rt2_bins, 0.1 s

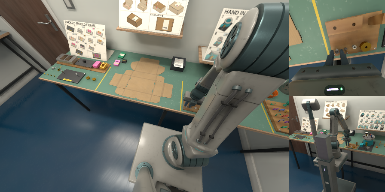R 363 -46 29, 0 0 -100, -9 -100 0, 20. Base. Camera -10 168 636, 51 14 -85, 26 -97 0

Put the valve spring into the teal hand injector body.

0 128 128 126 128 128 128 209 128 128 128
